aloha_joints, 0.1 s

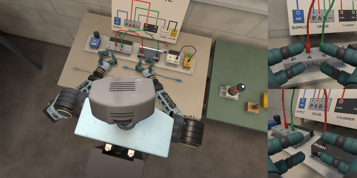R joints 4 17 -47 85 42 16 64, 499 26 103, 81 59 0, 59 -81 0, 23, tips 19 -19 109, 19 20 109, -19 20 109, -19 -20 109. L joints -16 36 -24 96 56 26 62, 498 238 103, 98 -21 0, -21 -98 0, 23, tips 19 20 109, 19 -19 109, -19 -19 109, -19 20 109. Torso joints 805. Base. Camera 1 -36 1136, 27 6 -96, 24 -97 0
[-0.278, 0.622, -0.416, 1.678, 0.982, 0.460, 1.083, 0.21, 0.019, 0.020, 0.109, 0.019, -0.019, 0.109, -0.019, -0.019, 0.109, -0.019, 0.020, 0.109, 0.063, 0.299, -0.813, 1.483, 0.733, 0.283, 1.117, 0.21, 0.019, -0.019, 0.109, 0.019, 0.020, 0.109, -0.019, 0.020, 0.109, -0.019, -0.020, 0.109, 0.805, 0.000, 0.000, 0.000]

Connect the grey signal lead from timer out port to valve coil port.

[-0.292, 0.632, -0.405, 1.693, 0.987, 0.446, 1.074, 0.21, 0.019, 0.020, 0.109, 0.019, -0.019, 0.109, -0.019, -0.019, 0.109, -0.019, 0.020, 0.109, 0.055, 0.306, -0.807, 1.498, 0.733, 0.268, 1.110, 0.21, 0.019, -0.019, 0.109, 0.019, 0.019, 0.109, -0.019, 0.020, 0.109, -0.019, -0.020, 0.109, 0.805, 0.000, 0.000, 0.000]
